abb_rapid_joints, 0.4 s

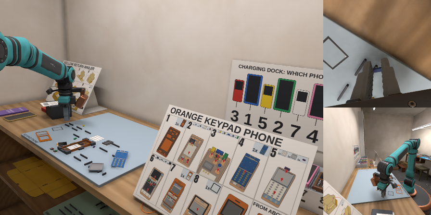R joints -33 8 103 0 69 80, 612 359 44, 0 0 -100, 73 68 0, 15. Base. Camera -113 -776 496, 77 57 -28, 61 -79 5
MoveAbsJ [-33.1,7.8,103.0,0.0,69.1,80.2], vmax, fine, tool0;
g_MoveTo 14.5;
Set_base [0.0,0.0,0.0];

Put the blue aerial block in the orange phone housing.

MoveAbsJ [-26.9,0.5,109.0,0.0,70.4,60.1], vmax, fine, tool0;
g_MoveTo 11.7;
Set_base [0.1,0.0,0.0];
